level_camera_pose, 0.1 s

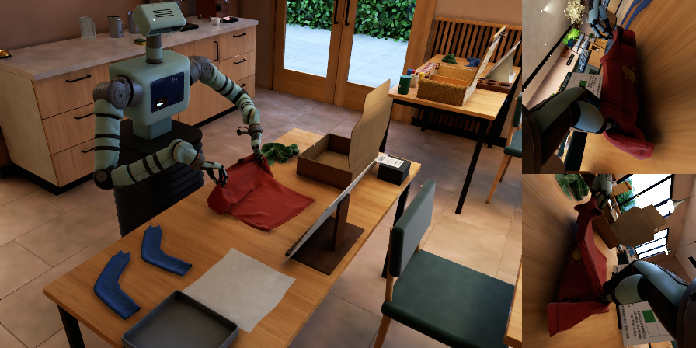R -137 844 1369, 31 93 -22, 90 -21 38, 0, tips 11 37 105, 18 43 106, 2 44 105. L 16 867 1625, 31 93 -21, 2 21 98, 0, tips 9 -38 103, 18 -39 104, 2 -43 108. Base. Camera 968, 1 50 87, 100 -2 0
R466711592531593478590479538000t500500500i500500500m500500500 L504717656531593479502521598000t500500500i500500500m500500500 B500500500

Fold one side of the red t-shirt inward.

R464711591531593478590479538000t507535478i497476486m502488494 L500720655531593479500522598000t509467480i496523486m503517489
